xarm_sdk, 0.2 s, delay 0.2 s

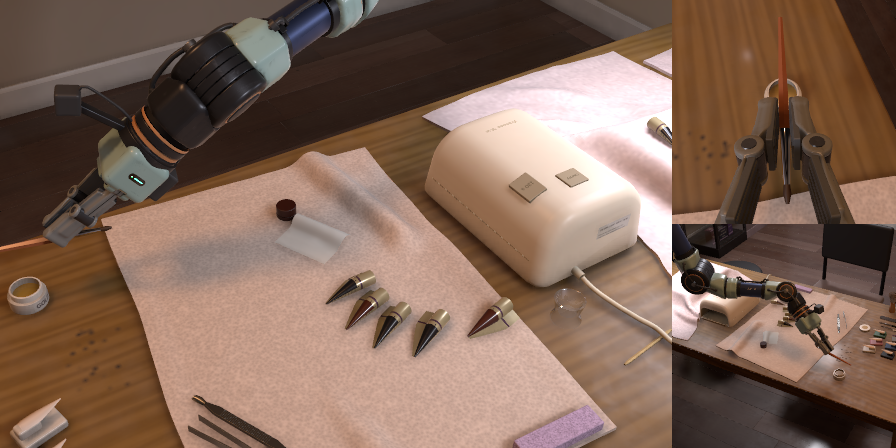R 459 331 96, 77 13 -62, 16 -99 0, 7. Base. Camera 257 1027 650, -10 -76 -64, -99 13 0
arm.set_servo_cartesian([458.9, 330.8, 96.2, 179.7, -51.3, 9.6])
arm.set_gripper_position(64)
base.move(0.0, 0.0, 0.0)

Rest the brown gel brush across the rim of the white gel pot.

arm.set_servo_cartesian([484.8, 336.8, 57.3, 179.7, -51.3, 9.6])
arm.set_gripper_position(53)
base.move(0.3, 0.0, 0.0)
